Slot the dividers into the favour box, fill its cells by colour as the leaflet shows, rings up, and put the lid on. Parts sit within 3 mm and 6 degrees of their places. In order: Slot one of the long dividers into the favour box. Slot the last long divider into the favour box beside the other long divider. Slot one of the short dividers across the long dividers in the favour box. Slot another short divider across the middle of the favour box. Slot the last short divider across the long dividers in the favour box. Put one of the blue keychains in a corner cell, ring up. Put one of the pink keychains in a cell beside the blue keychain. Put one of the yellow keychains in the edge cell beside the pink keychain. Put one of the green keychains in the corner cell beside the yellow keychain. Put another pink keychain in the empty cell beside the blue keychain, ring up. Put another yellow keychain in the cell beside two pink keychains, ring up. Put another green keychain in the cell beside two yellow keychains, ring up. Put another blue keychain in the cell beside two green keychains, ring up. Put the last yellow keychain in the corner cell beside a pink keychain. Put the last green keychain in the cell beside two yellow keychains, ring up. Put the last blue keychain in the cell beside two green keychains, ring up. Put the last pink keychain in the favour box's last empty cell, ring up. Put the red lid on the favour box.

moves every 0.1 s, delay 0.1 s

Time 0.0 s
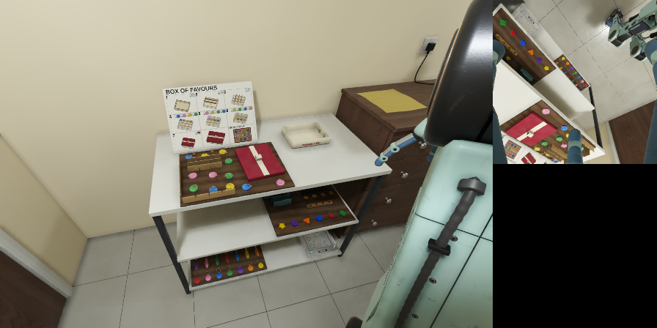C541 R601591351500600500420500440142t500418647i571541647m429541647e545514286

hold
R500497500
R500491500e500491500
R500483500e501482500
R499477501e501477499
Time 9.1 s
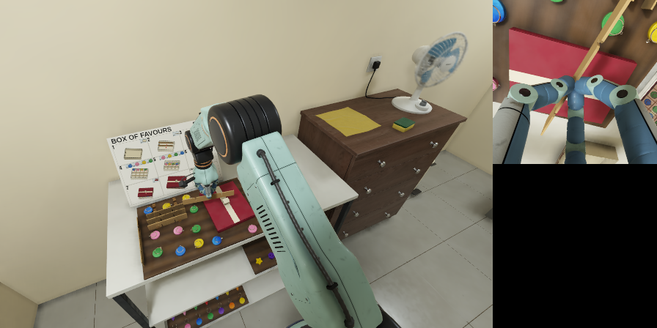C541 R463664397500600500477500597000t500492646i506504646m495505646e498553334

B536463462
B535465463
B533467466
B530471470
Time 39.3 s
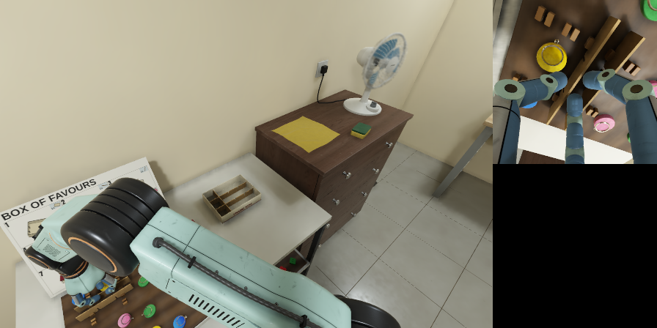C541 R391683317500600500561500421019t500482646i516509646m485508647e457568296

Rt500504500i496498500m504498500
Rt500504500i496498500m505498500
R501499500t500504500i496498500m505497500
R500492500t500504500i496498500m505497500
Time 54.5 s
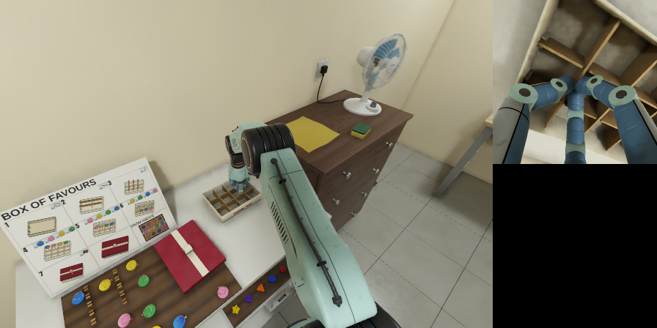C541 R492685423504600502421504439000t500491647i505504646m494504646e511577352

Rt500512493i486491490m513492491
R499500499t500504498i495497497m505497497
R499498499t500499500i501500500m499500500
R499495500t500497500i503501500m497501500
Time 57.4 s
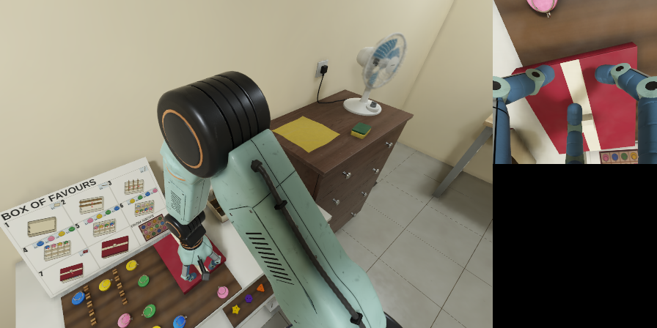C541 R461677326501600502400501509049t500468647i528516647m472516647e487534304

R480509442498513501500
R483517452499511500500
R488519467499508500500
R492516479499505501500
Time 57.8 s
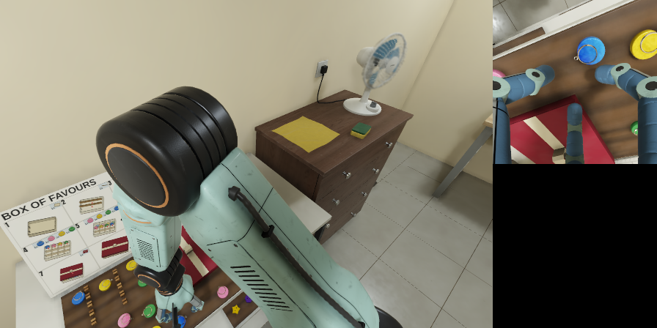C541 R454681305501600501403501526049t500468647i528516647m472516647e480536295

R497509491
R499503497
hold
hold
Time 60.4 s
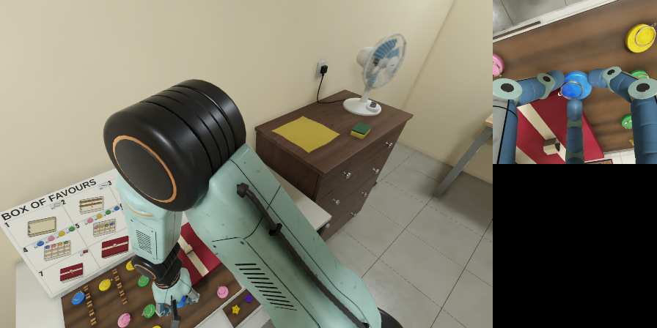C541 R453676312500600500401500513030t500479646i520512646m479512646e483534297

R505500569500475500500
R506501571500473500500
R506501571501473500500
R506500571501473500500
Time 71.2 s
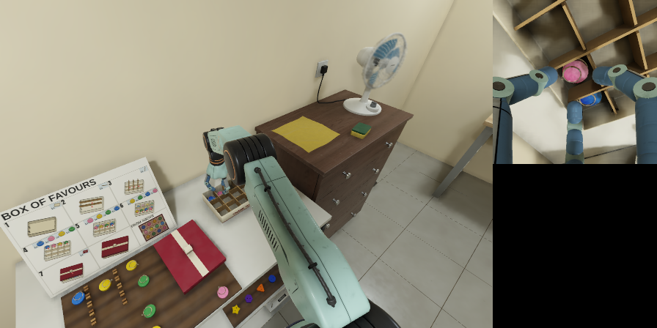C541 R470681422500600500466500406044t500470647i526515647m474515647e501582350

hold
R500493499
R499486496500502500500
R494486487500507500500
R489491476500514500500
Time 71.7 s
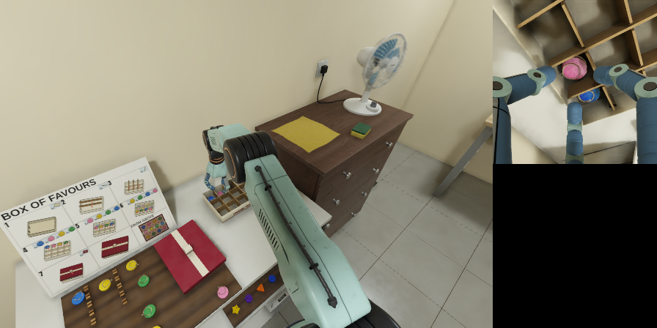C541 R470678421500600500464500407045t500469647i526515647m474515647e501577348

R481495462500522500500
R475498451500529500500
R469500444500534500500
R464500440499538500500
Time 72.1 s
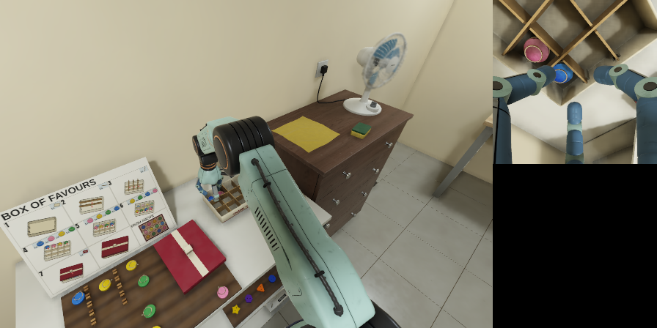C541 R463676406500600501438501421045t500469647i526515647m474515647e497566341

R461499440499540500500
R459500442499540500500
R457500446499540500500
R455500448499540500500
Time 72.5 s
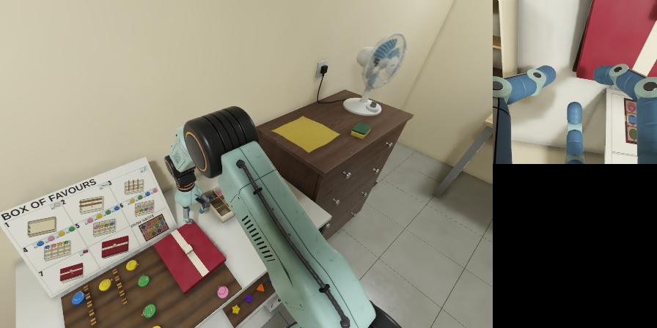C541 R446676381500600501405500468045t500469647i526515647m474515647e487557329

R453500450499539500500
R451500453500539500500
R449501456500540500500
R450504460500538501500
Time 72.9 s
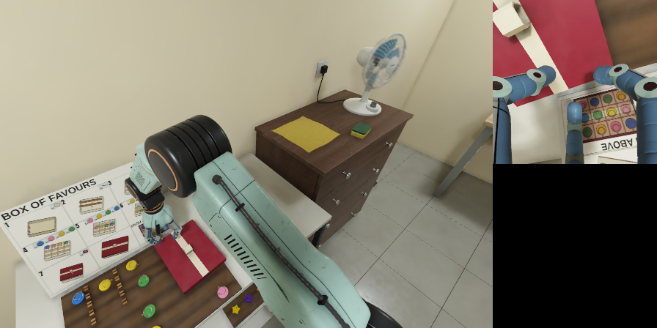C541 R423676356501600501406500534045t500469647i526515647m474515647e473557315

R455513467499533501500
R463520474499527501500
R474520483500518500500
R484515490500511501500
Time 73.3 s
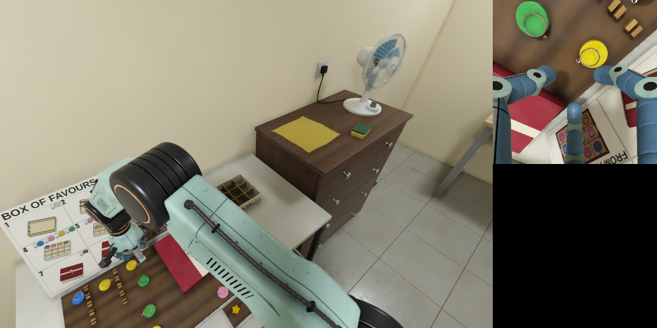C541 R405682342501600500431501572045t500469647i526515647m474515647e464567310

R493509496500505501500
hold
hold
R500500500
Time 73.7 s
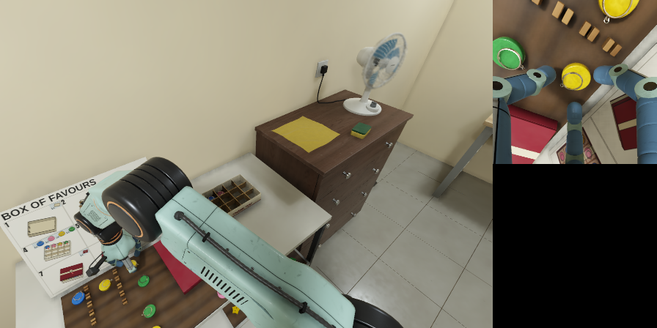C541 R402685341500600500436500576045t500469647i526515647m474515647e462569309

R500501500t500506500i495497500m504498500
R499508500500498500500
R499515499500496500500m504498500
R499512499500496500500t500506500i495497500m504498500
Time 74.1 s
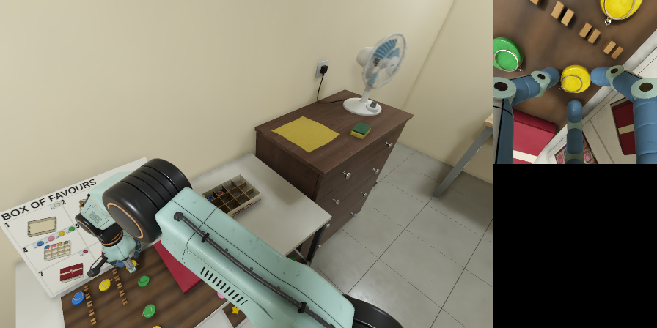C541 R402688341500600500434500575037t500474647i523513647m477513647e462570309

Rt500505500i495497500m504498500
Rt500506500m504498500
Rt500502499i499499499m501500499
Rt500505498i495496498m505497498
R501502501i494496497m506496497
R502495501t500505498
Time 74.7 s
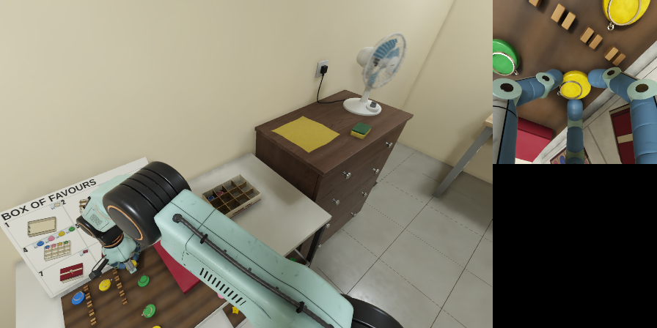C541 R401689341500600500432500573031t500478647i520512647m479512646e461572310

R503486503500499500500
R510474508500494500500m505497498
R519470515500488500500
R530478526500481500500
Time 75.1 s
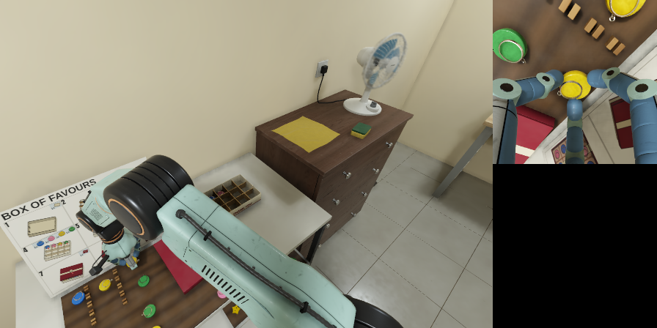C541 R404683342500600500429500571030t500478647i520512646m480512646e464567310

R540490536500474500500
R547497544500469499500
R551499548500466499500
R552500550500465499500
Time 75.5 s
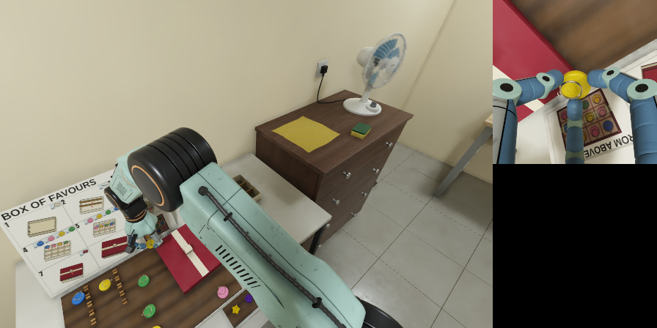C541 R420677357500600500409500541030t500478647i520512646m480512646e473559317

R551500551500464500500
R549500553500464500500
R548500554500464499500
R547500555500464499500
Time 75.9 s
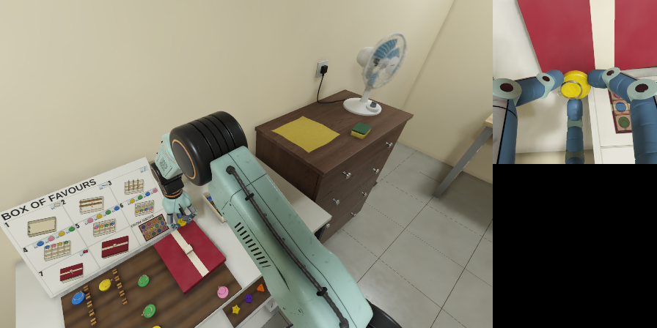C541 R442677379499600500401499489030t500478647i520512646m480512646e485558329

R546500556500464500500
R544500557501465500500
R543501557501465500500
R540501555501466500500
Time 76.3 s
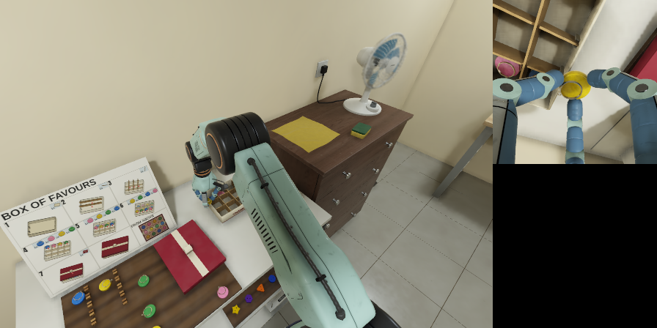C541 R462677404500600499420499440030t500478647i520512646m480512646e496566341

R535501551501469500500
R527503541501475500500
R519507530501482500500
R510511518501490500500
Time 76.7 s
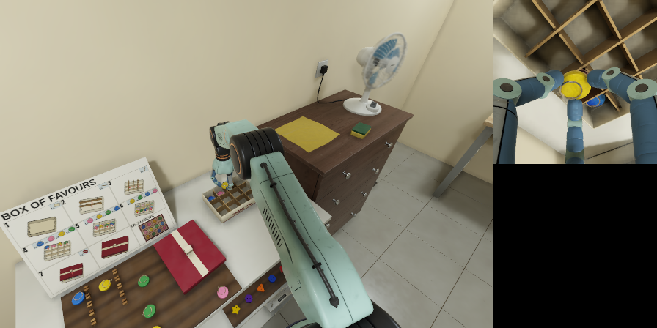C541 R477677425500600499455499411030t500478647i520512646m480512646e505581351

R504513508501496500500
R501508502
R500502501
hold
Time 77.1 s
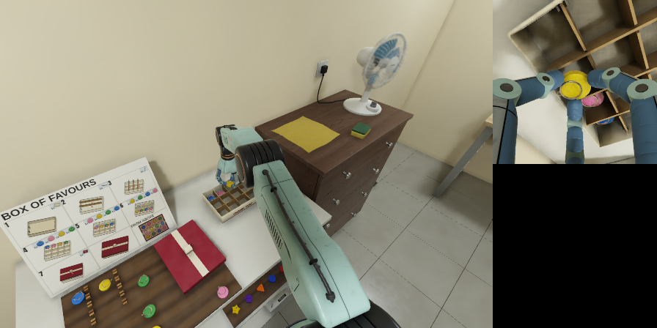C541 R481682430500600500464500407030t500478647i520512646m480512646e507589353

hold
R499500499500498500500
R499500498500497500500
hold
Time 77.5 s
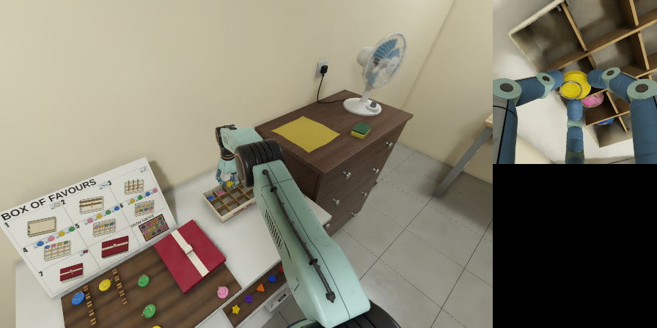C541 R480682430500600500466500406030t500478647i520512646m480512646e507588353

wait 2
Rt500502499i497498499m503499499
Rt500501500i499500500m501500500
Rt500498500i502501500m498501500
Rt500496500i504502500m496502500
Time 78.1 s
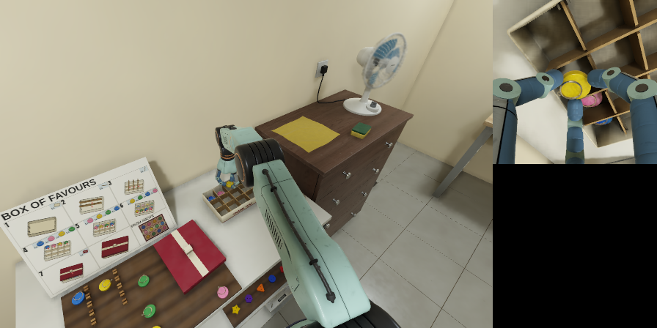C541 R480682430500600500466500406031t500477647i520512647m479512647e507588353

Rt500492500i507503500m493504500
Ri505503500m495503500
Ri503502500
hold
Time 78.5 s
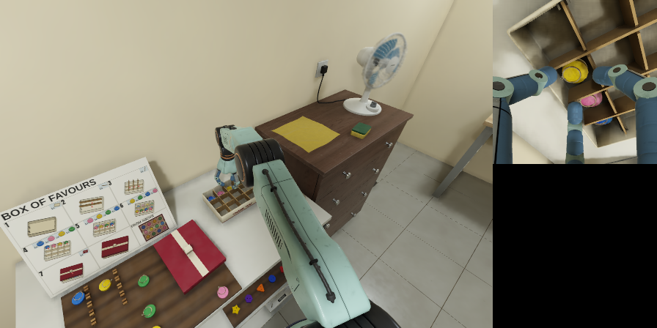C541 R480682430500600500466500406045t500470647i526515647m474515647e507588353

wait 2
R499492498
R498485495
R492486486500501500500
R484492475500503499500
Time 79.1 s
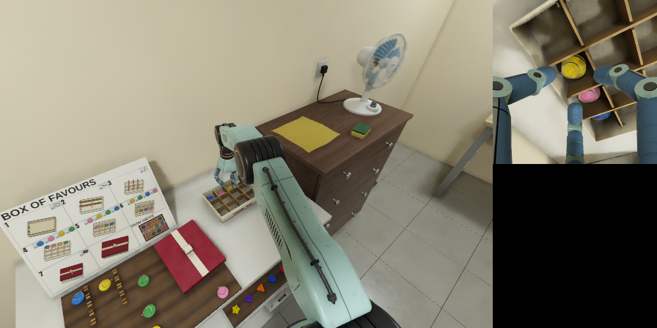C541 R480678429500600501466500406046t500469647i526516647m473516647e507584352

R474496460499505499500
R467498448499506500500
R462499440500507500500
R461500437500508500500
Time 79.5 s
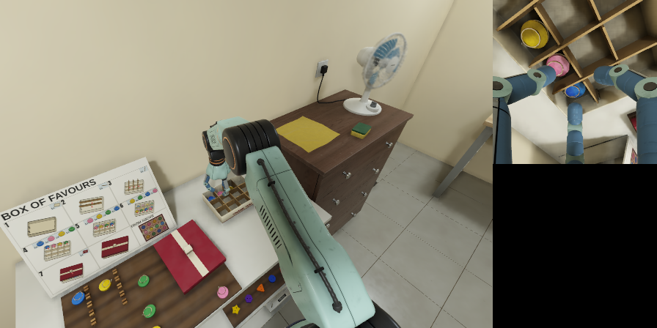C541 R470676413500600500460500408046t500469647i526516647m473516646e501569345

R460500436499508500500
R459500435499508500500
R460499436499508500500
R460499436499508500500
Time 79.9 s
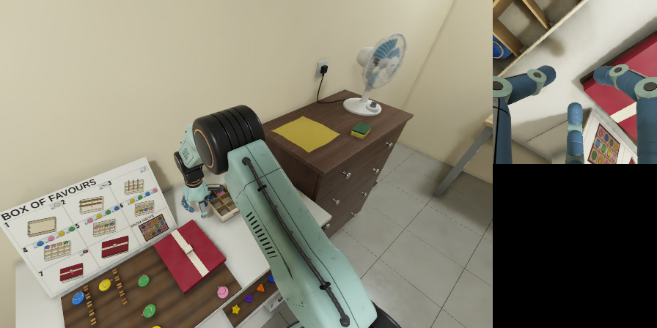C541 R452676385500600501449501414046t500469647i526516647m473516646e490557332

R460500436499508500500
R460501436499508500500
R459500436500508501500
R461502438500507500500
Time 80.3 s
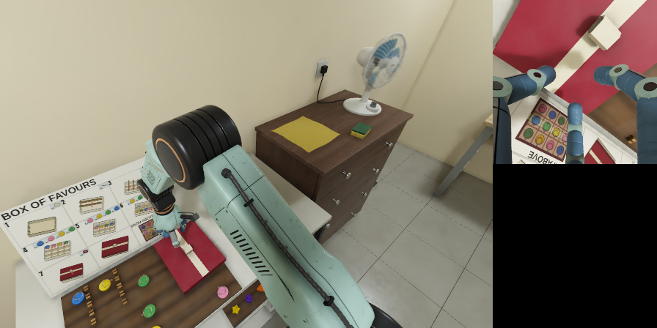C541 R435676357500600501439501421046t500469647i526516647m473516646e480551318

R466510445499506500500
R471518454499506500500
R480520469499504501500
R488517481499502501500
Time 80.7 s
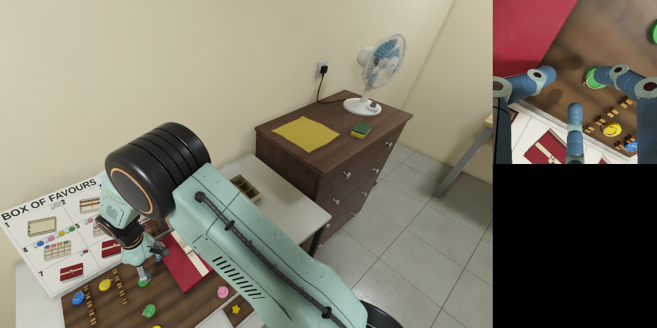C541 R420680333501600501431501427046t500469647i526516647m473516646e470553306

R495510492
R498503498
hold
hold
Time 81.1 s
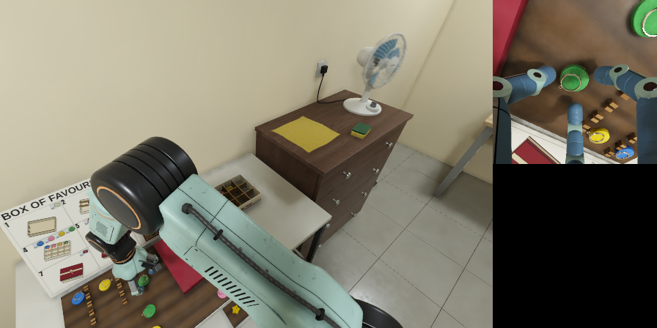C541 R416685327500600500430500429046t500469647i526516647m473516646e467556304

R500509501500498500500t500506500i496497500m504498500
R500516502500496500500
R500512502500496500500t500506500i496497500m504498500
Rt500506500i495497500m504497500
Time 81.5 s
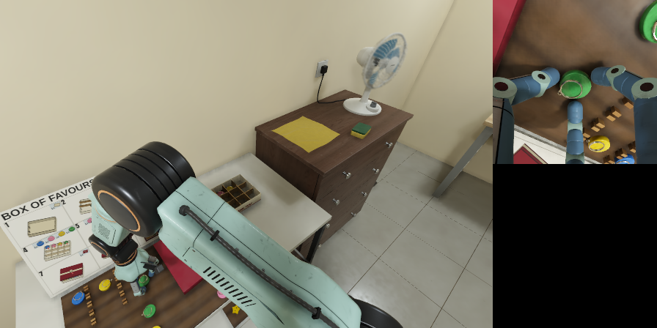C541 R416689328500600500433500426038t500474647i523514647m476514646e465558305

Rt500506500m504497500
R500503499t500506500i496497500
Rt500501500i499499500m504498500
R500502499t500504498i496497498m504498498
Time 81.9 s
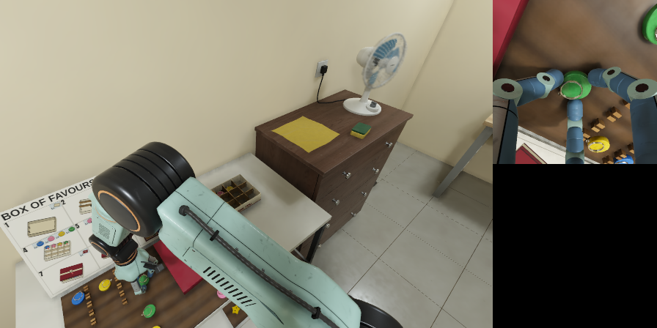C541 R416689328500600500433500425031t500478648i521512647m479512647e465559305

R500496500t500506497i493496497m505497497
R502487502
R507475510m505497498
R513470520500498500500
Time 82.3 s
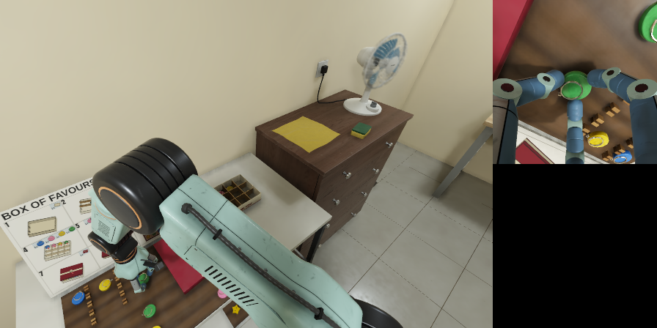C541 R418683330500600500433500425030t500479647i520512647m479512646e468555305

R521478532500497500500
R528490542500496500500
R534497551500495500500
R539499557500494500500
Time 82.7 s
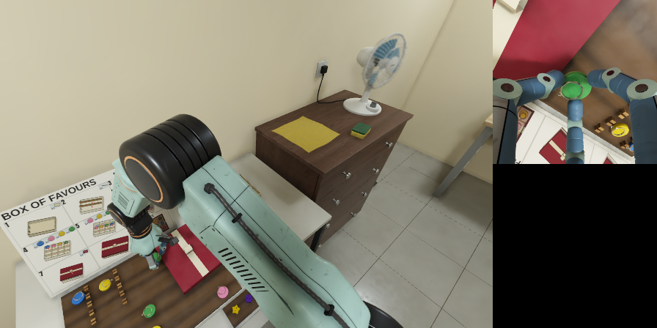C541 R427677344500600500437500422030t500479646i520512647m479512646e475550310

R540500559500494499500
R540500559500495499500
R540501559500495500500
R540500559501494500500
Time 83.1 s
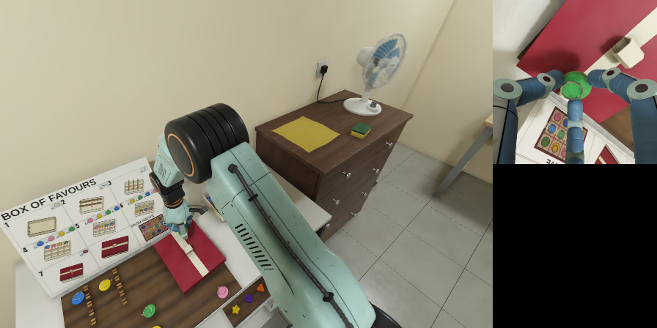C541 R445677370500600499444499417030t500479646i520512647m479512646e484552323

R540500559501494500500
R539500559501495500500
R540501559501495499500
R540501560501494499500
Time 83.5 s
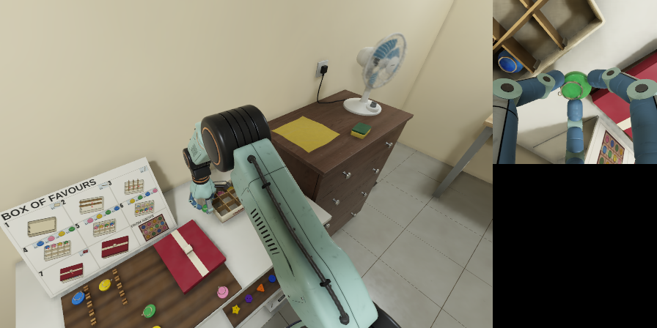C541 R462677396500600500451499413030t500479646i520512647m479512646e494559336

R540500560501494500500
R540500559501495500500
R537501555501495500500
R534501550500495500500
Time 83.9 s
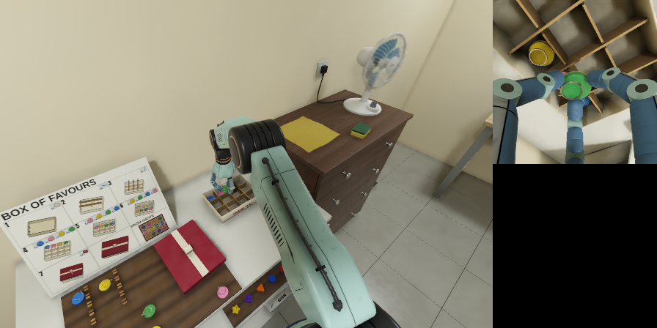C541 R479677421500600500459500409030t500479646i520512647m479512646e504572348

R527501540500496500500
R518503529501498500500
R510506517
R505509508501499500500
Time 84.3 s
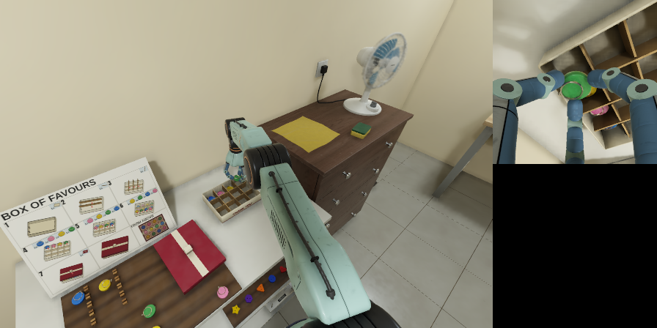C541 R490678437500600499464499407030t500479646i520512647m479512646e512593355

hold
R499502500
R499500500
hold
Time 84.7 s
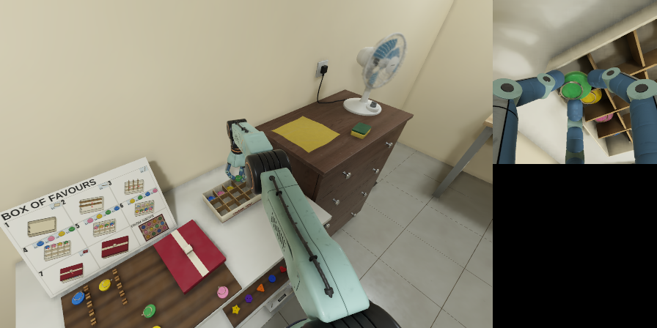C541 R490680438500600500464500407030t500479646i520512647m479512646e513598356

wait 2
Rt500502499i497498499m503499499
Rt500501500i499500500m501500500
Rt500498500i502501500m498501500
Rt500496500i504502500m496502500
Rt500491500i506503500m493504500
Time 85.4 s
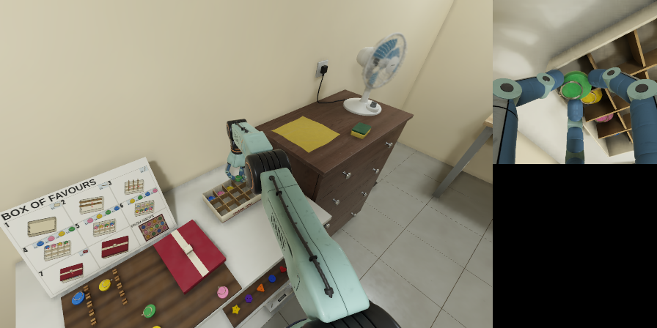C541 R490680438500600500464500407032t500478647i520513647m479513647e513598356

Rm495503500
Rt500495500m498501500
hold
hold
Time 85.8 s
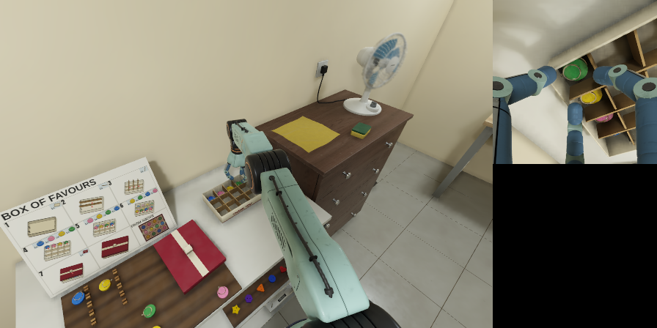C541 R490680438500600500464500407045t500469647i526516647m473515646e513598356

hold
R499494499
R497489496500501500500i500499499
R492491488500502500500
R485496478500503500500
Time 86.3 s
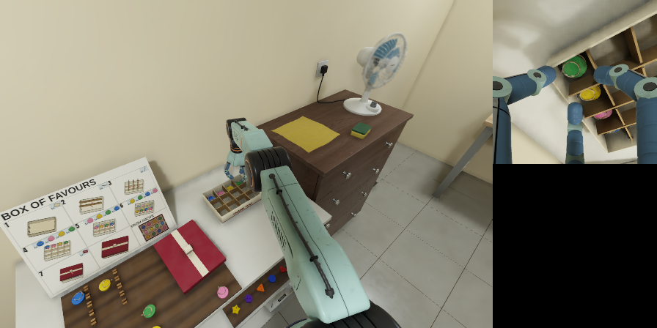C541 R490678437500600500464500407045t500469647i526516647m474515646e512595356

R476498465500505500500
R469499453500507500500
R464499445500508499500
R461499441499508499500
